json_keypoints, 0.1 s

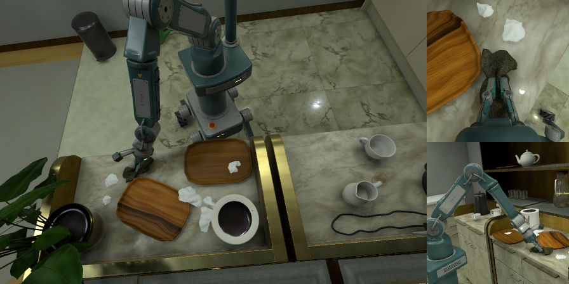R 361 -457 21, 17 -58 -80, -96 -29 1, 6. Base. Camera 735 -227 802, -40 10 -91, 40 91 -8
{"arm": {"points": [340.6, -387.0, 116.6, 373.3, -452.9, 20.9, 348.3, -460.4, 21.1]}, "base": [0.0, 0.0, 0.000]}

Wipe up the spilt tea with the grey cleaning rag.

{"arm": {"points": [355.8, -353.0, 113.2, 389.1, -418.1, 17.2, 363.0, -426.0, 17.3]}, "base": [0.2, 0.1, 0.000]}
